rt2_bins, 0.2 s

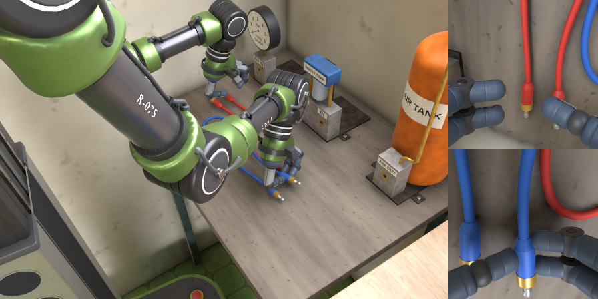R 431 -7 15, 15 -4 -99, 89 44 12, 8, tips 0 -11 125, 12 14 131, -12 14 131. L 440 299 72, 30 18 -94, -94 -10 -32, 28, tips 0 23 130, 12 -22 130, -12 -22 130. Base. Camera 111 -561 794, 22 66 -72, 91 -41 -11

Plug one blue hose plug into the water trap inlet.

0 131 131 136 140 124 152 255 128 128 128 128 128 128 128 128 128 128 128 128 128 128 128 197 128 128 128 128 128 128 128 128 128 128 128 128
